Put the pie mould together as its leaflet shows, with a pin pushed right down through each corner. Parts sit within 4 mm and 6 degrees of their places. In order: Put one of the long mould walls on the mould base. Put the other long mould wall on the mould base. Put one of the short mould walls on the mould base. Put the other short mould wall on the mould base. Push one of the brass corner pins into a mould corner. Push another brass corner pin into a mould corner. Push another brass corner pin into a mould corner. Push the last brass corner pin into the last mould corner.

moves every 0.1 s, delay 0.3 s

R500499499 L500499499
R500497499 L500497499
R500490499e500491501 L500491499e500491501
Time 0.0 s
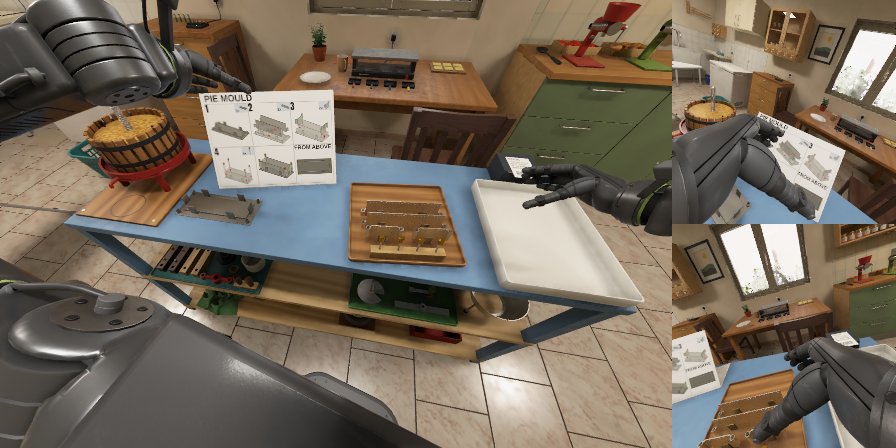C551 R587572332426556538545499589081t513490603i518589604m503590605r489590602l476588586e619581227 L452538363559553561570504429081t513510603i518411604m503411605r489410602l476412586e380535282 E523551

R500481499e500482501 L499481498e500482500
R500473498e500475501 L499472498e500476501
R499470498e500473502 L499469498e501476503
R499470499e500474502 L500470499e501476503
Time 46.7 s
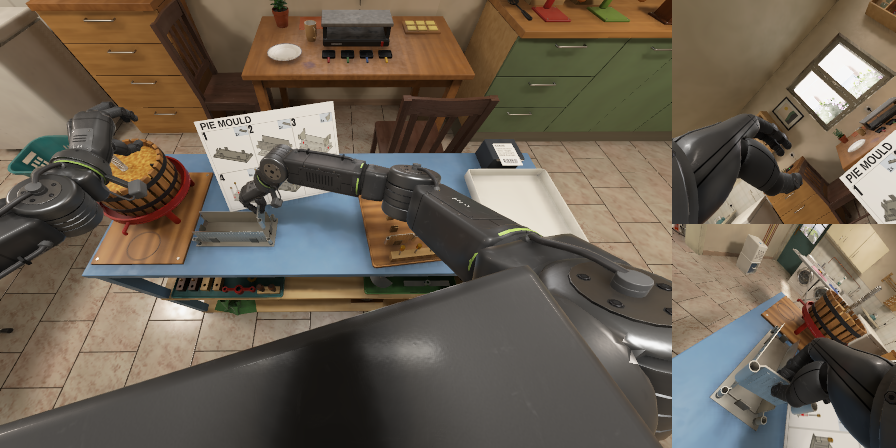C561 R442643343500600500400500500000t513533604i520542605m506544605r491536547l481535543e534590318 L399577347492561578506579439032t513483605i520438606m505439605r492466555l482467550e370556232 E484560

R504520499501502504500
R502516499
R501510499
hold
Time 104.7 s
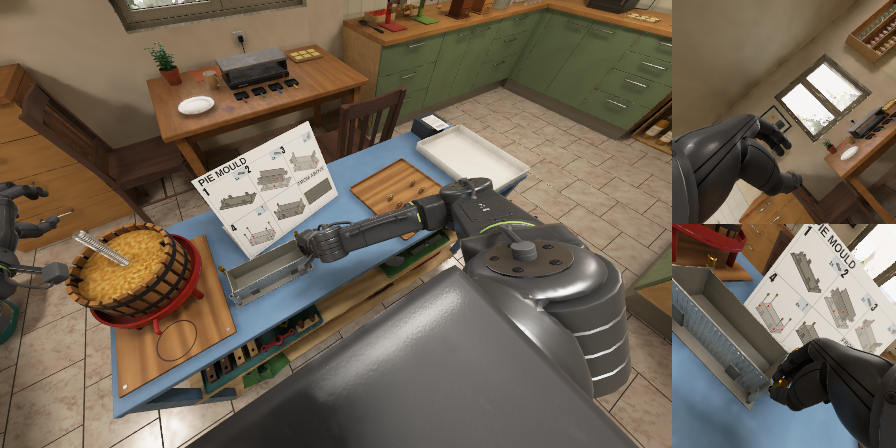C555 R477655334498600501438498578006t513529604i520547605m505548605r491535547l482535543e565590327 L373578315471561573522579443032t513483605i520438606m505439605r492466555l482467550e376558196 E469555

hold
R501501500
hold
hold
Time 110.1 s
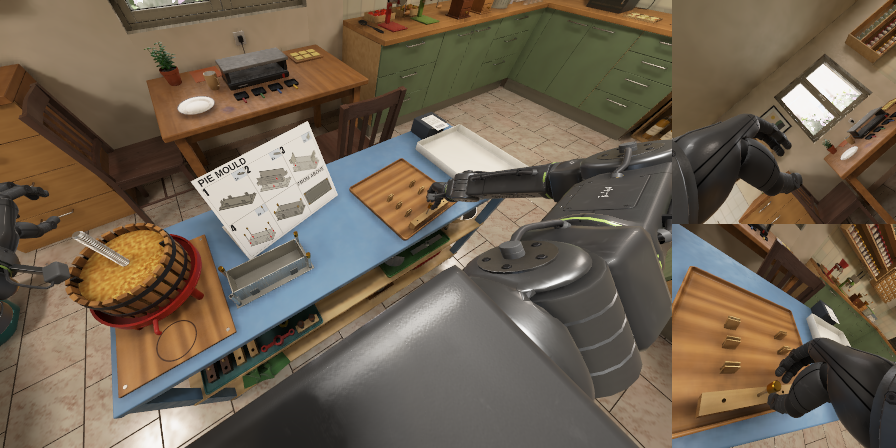C555 R582656383500600500503500600020t513522604i520556605m506555605r491534555l482533550e602559310 L373578315471561573522579443032t513483605i520438606m505439605r492466555l482467550e375558196 E469555

Rt500504500i500496500m500494500
Rt500504500i500496500m500494500
Rt500504500i500495500m500496500
Rt500499500i500495500m500500499
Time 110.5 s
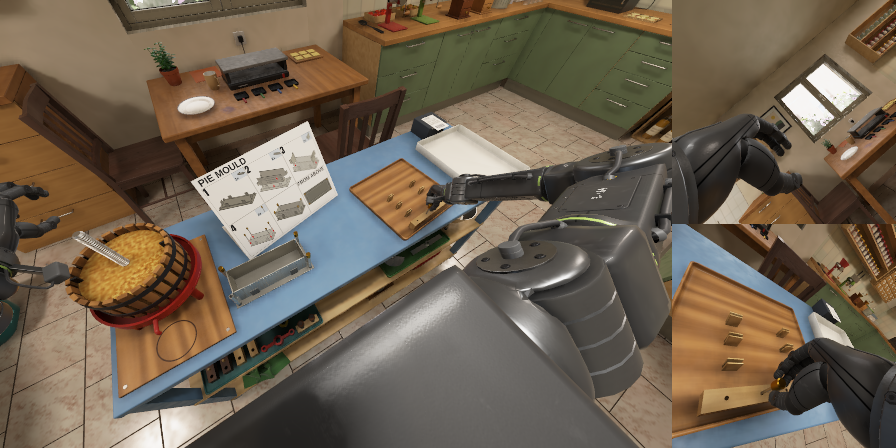C555 R582658383500600500503500600012t513525604i520551605m506549606r491534555l482533550e601560311 L373578315471561573522579443032t513483605i520438606m505439605r492466555l482467550e375558196 E469555

Rt500505499i500499499m499496498
Rt501511497i499497498m499494497r500500498l500500498
Rt501513496m499493497l501500498
Ri499496498r500500497
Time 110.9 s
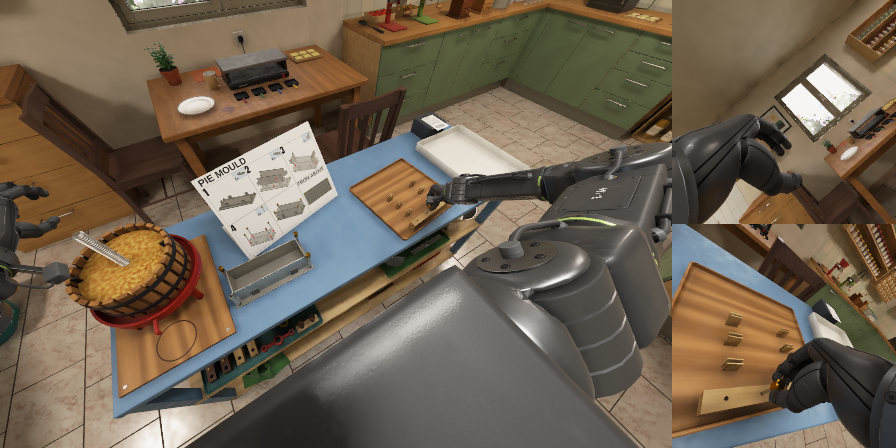C555 R582658383500600500503500600009t512526605i520548606m506547606r491534555l482533550e601560311 L373578315471561573522579443032t513483605i520438606m505439605r492466555l482467550e375558196 E469555

Ri499494498l501501498
Rr500500498
Rt501509497r500500498l500500498
R500498499
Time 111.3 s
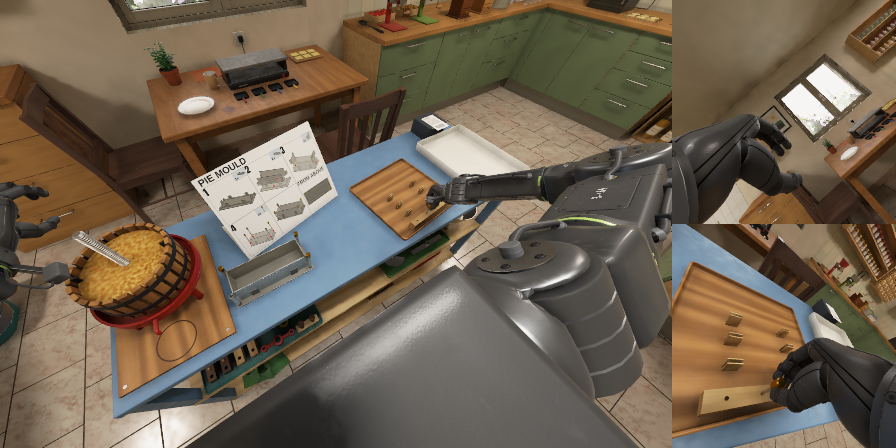C555 R582658383500600500503500600006t513528604i520549605m505545605r491534553l482533548e601560311 L373578315471561573522579443032t513483605i520438606m505439605r492466555l482467550e375558196 E469555

R500488499r500500498l500500498
R500476499
R500462499
R498453497500499500500t500510497m500495498r500501498l500501498
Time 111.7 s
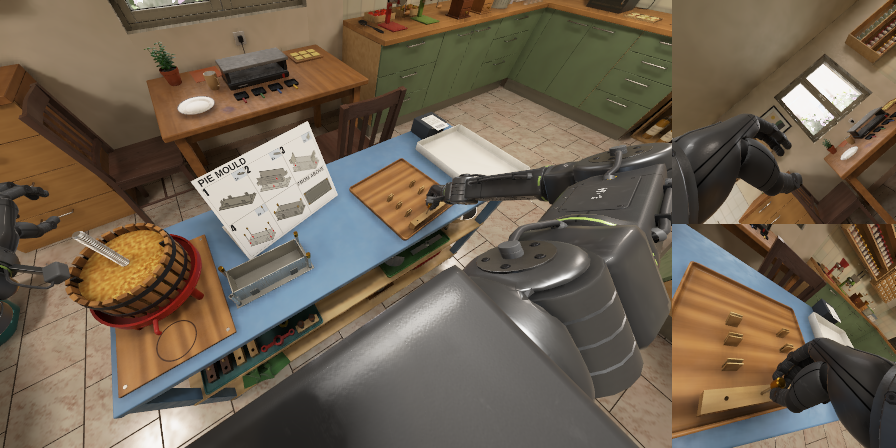C555 R582657383500600500503500600006t513528604i521549605m505545605r492534551l482533546e601560311 L373578315471561573522579443032t513483605i520438606m505439605r492466555l482467550e375558196 E469555

R491451493500494500500
R481453489500489500500t500512496i498492497m500495498r500501498e512476481
R465462481499482500500t500513496i498491497m500494497l500501499
R449471473499477501500t501514495r500501499
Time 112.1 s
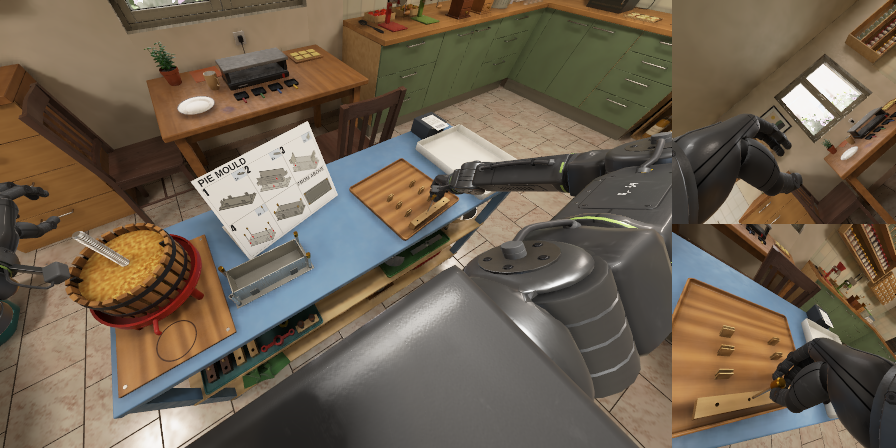C555 R582644383501600500503500600006t513528604i521549605m505544605r492534549l482534544e604553308 L373578315471561573522579443032t513483605i520438606m505439605r492466555l482467550e375558196 E469555

R437480466499475501500
R430486463500475501500
R426489461500476501500r500501499
R425492460499477501500
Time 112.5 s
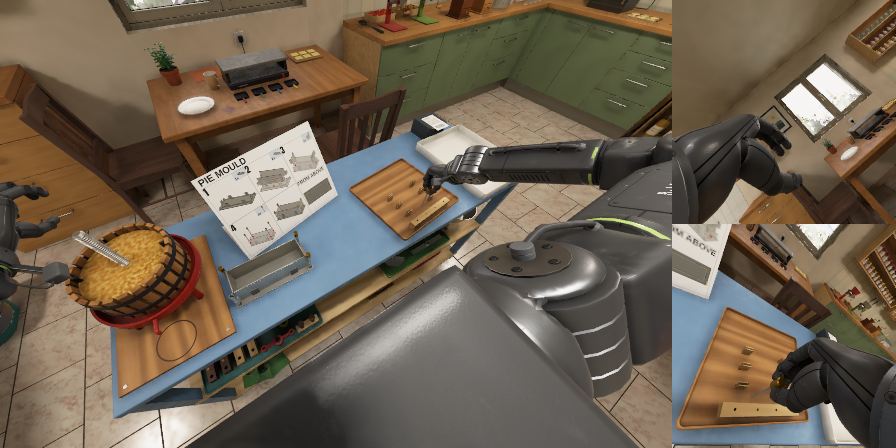C555 R571632378501600500485500599005t513529604i521548605m505544605r492535548l482535543e608546302 L373578315471561573522579443032t513483605i520438606m505439605r492466555l482467550e375558196 E469555

R425493460499478501500
R425494460499479500500
R425494460500480501500
R425495461500480501500
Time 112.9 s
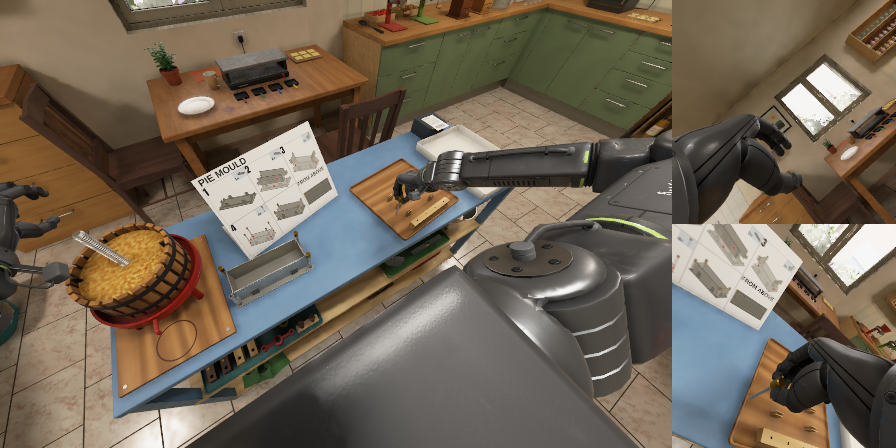C555 R543628363501600500454500589005t513529604i521548605m506544605r492536547l482535542e607547303 L373578315471561573522579443032t513483605i520438606m505439605r492466555l482467550e375558196 E469555

R425495461500480501500
R425495461500480501500e461539535
R426496460500481500500
R426496461500481500500i497490496
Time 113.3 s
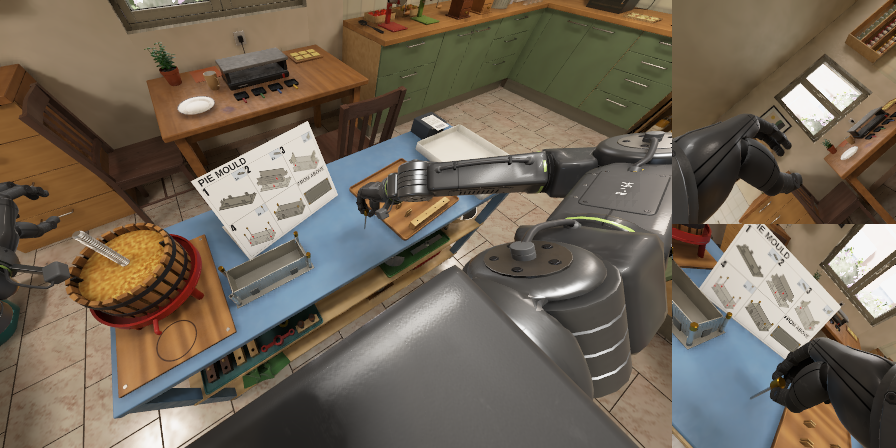C555 R520626351501600500436500577005t513529604i521548605m506544605r492536547l482535542e602556311 L373578315471561573522579443032t513483605i520438606m505439605r492466555l482467550e375558196 E469555

R426497460500480500500
R426497461499480501500
R426498461499480501500t500512496i498491496m499495497e429530523
R427499461500480501500t501514495i498490496e426522519
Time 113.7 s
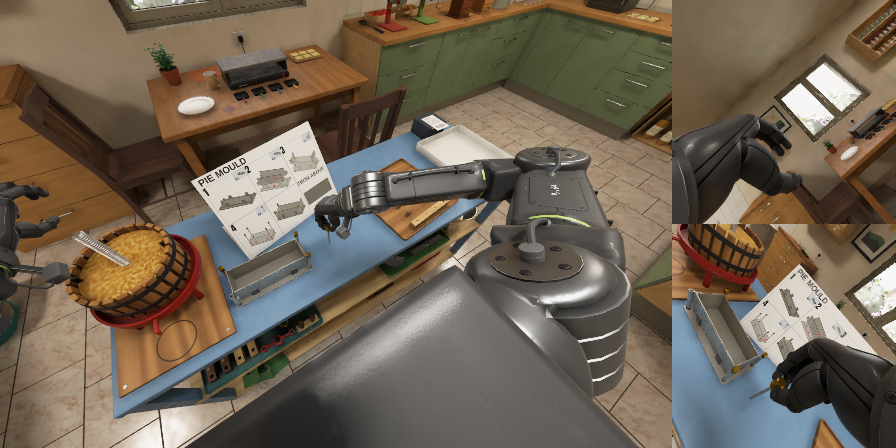C555 R490625336501600500418501557005t513529604i520548605m506544605r492536547l482535542e587570324 L373578315471561573522579443032t513483605i520438606m505439605r492466555l482467550e375558196 E469555

R427500460500479501500
R427501461500478501500
R427502461500476501500m500494498
R430505462500475501500
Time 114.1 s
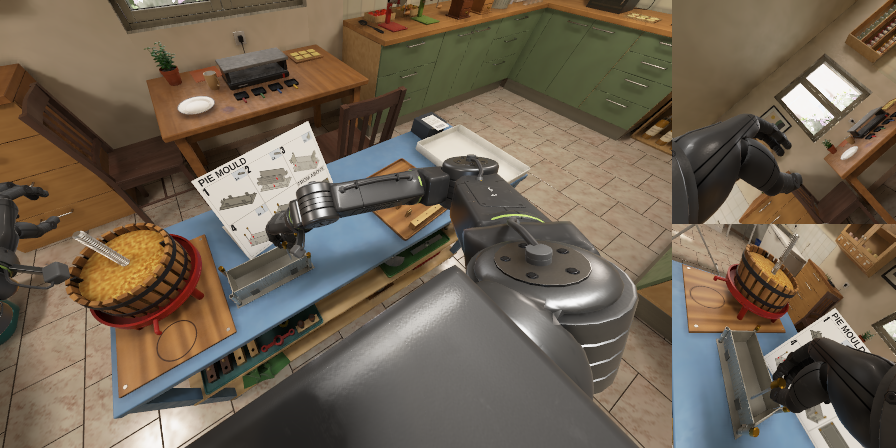C555 R464625323501600500406501535005t513529604i520548605m505544605r492536547l482535542e562581333 L373578315471562573522579443032t513483605i520438606m505439605r492466555l482467550e376558196 E469555

R439509467500475501500
R451513473500477501500
R468514483500483502500
R483513491500490502500e482500495
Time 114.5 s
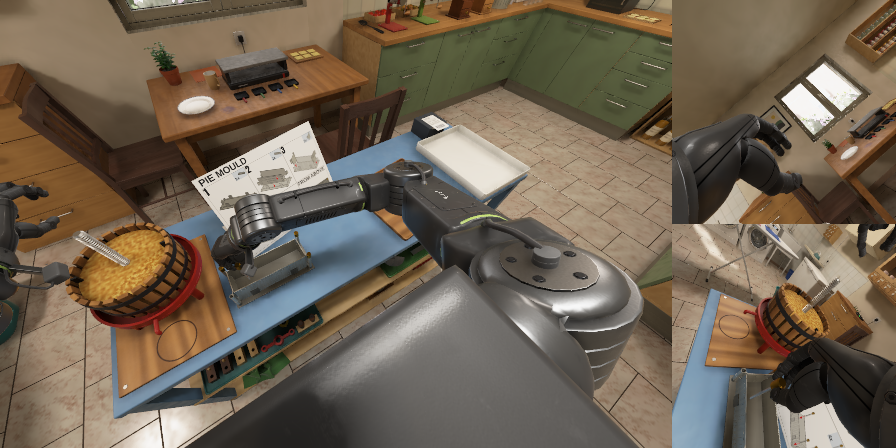C555 R438626309501600500400501506005t513529604i520548605m505544606r492536547l482535542e535586334 L373578315471561573522579443032t513483605i520438606m505439605r492466555l482467550e376558196 E469555

Re493500498
R500504500499498501500
R501501501t500509497i498492497m500497498
hold
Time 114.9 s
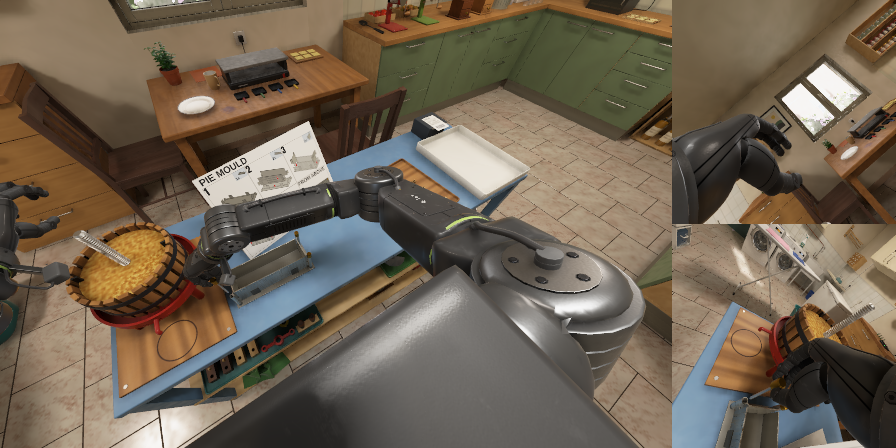C555 R426631303501600500401501486005t513529604i520548605m505544606r492536547l482535542e521586331 L373578315471561573522579443032t513483605i520438606m505439605r492466555l482467550e376558196 E469555

hold
hold
hold
R503499500
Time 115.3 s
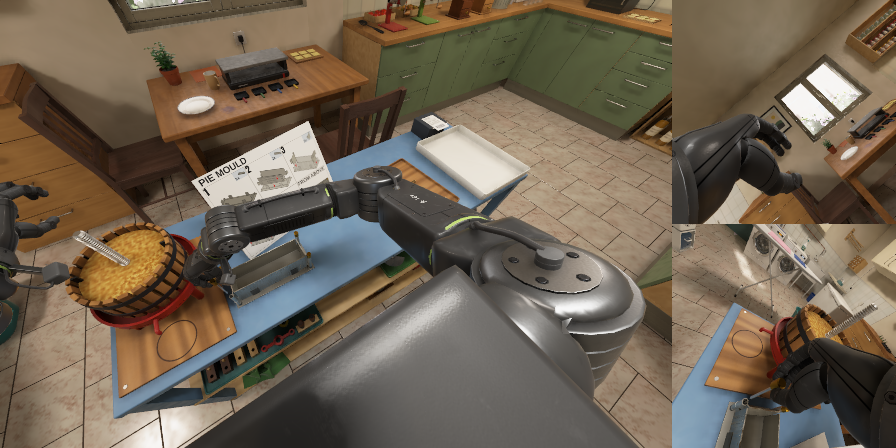C555 R426632303500600500401500485005t512528604i520548605m505544606r492536547l482535542e520586330 L373578315471561573522579443032t513483605i520438606m505439605r492466555l482467550e376558196 E469555

R504499500
hold
R502499500
hold
hold
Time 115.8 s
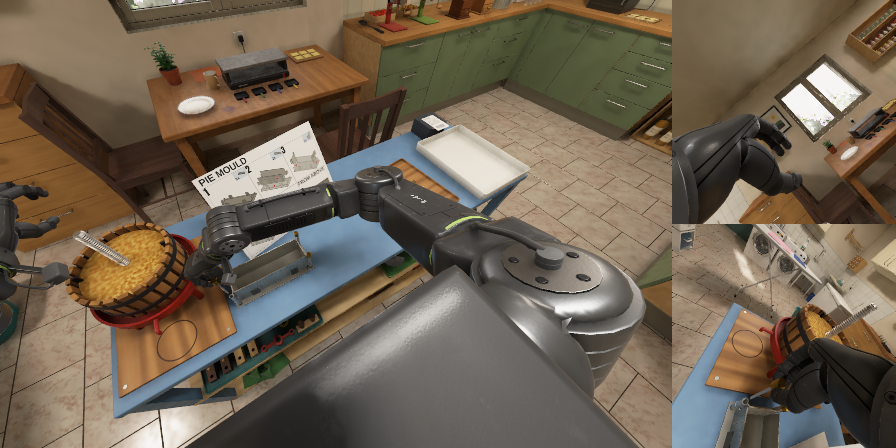C555 R426632304500600500401500485005t512528604i520548605m505544606r492536547l482535542e521586331 L373578315471561573522579443032t513483605i520438606m505439605r492466555l482467550e376558196 E469555

hold
R501507500501500502500
R501515501501500504500
R501519501501500504500
R500518501501500504500
R500516501
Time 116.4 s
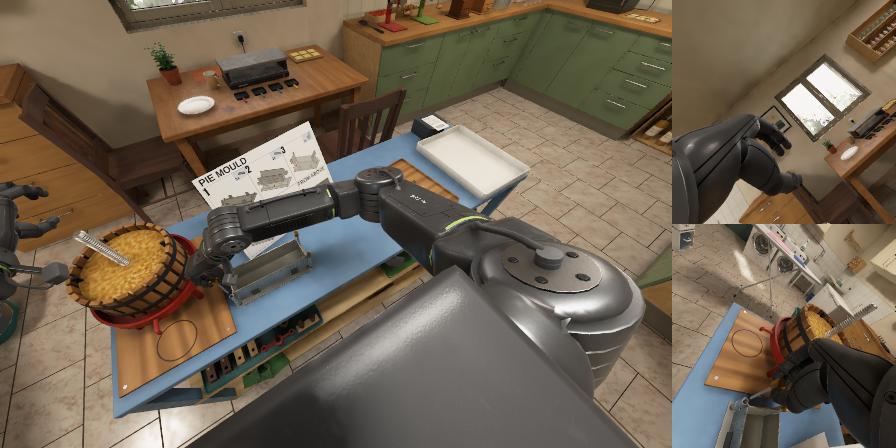C555 R426632304500600500401500485005t512528604i520548605m505544606r492536547l482535542e521586330 L373578315471561573522579443032t513483605i520438606m505439605r492466555l482467550e376558196 E469555

R501515500
R502516500
R502518499
R502521500
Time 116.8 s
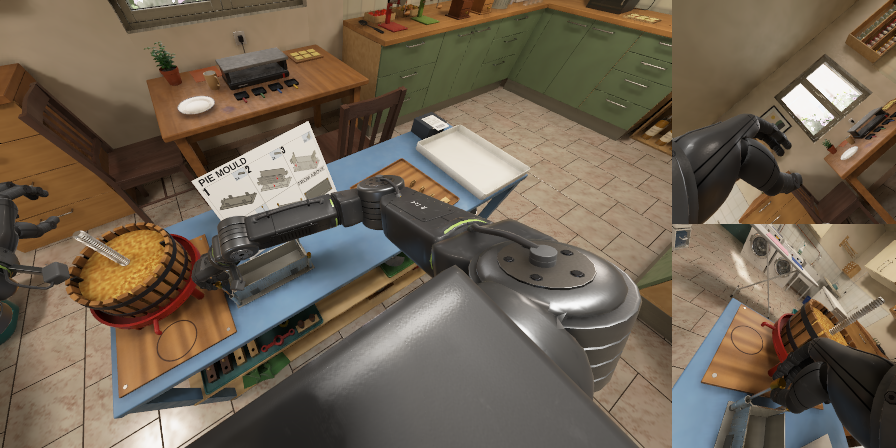C555 R426639304495600501401495485005t512528604i520548605m505545606r492536547l482535542e522590329 L373578315471561573522579443032t513483605i520438606m505439605r492466555l482467550e376558196 E469555

R502523499
R502524499
R501523499
R502521500
